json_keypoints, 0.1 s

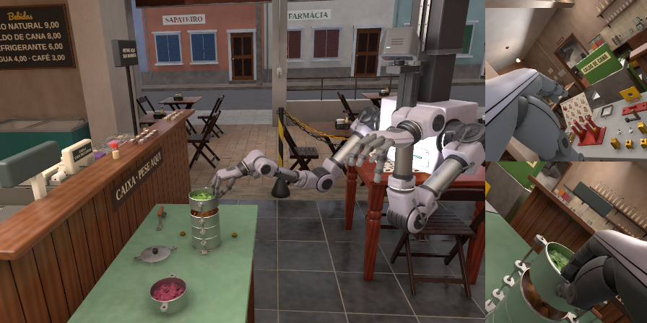R 724 -363 1008, 43 -9 -90, 89 -12 44, 0, tips 15 41 123, 21 53 126, 5 52 124, -12 57 121, -29 49 109. L 566 291 1299, 57 5 -82, -82 -2 -57, 96, tips 15 12 123, 26 -105 124, 5 -106 125, -16 -106 122, -40 -102 103. Base. Camera 1180 917 1601, -39 -87 -31, -91 42 -3
{"right": {"points": [673.1, -351.9, 1116.0, 715.4, -361.5, 1003.7, 733.2, -364.0, 1012.4], "thumb": [15.4, 41.0, 123.5], "index": [20.9, 52.7, 125.6], "middle": [5.0, 52.0, 124.5], "ring": [-11.7, 57.1, 120.8], "little": [-28.5, 49.4, 109.4]}, "left": {"points": [498.0, 285.3, 1397.3, 518.2, 290.0, 1265.6, 613.7, 291.8, 1331.4], "thumb": [15.0, 12.0, 123.1], "index": [25.9, -105.4, 124.4], "middle": [5.0, -106.2, 125.3], "ring": [-16.1, -106.4, 121.7], "little": [-39.7, -102.0, 103.2]}, "base": [0.0, 0.0, 0.000]}

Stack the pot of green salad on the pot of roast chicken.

{"right": {"points": [673.0, -352.0, 1112.8, 715.6, -361.7, 1000.6, 733.4, -364.2, 1009.3], "thumb": [20.2, 71.6, 107.8], "index": [18.9, 32.6, 115.4], "middle": [5.0, 45.5, 121.4], "ring": [-11.7, 52.9, 119.1], "little": [-28.8, 49.3, 109.4]}, "left": {"points": [498.1, 285.3, 1397.4, 518.2, 289.9, 1265.7, 613.7, 291.8, 1331.4]}, "base": [-0.1, 0.0, 0.000]}
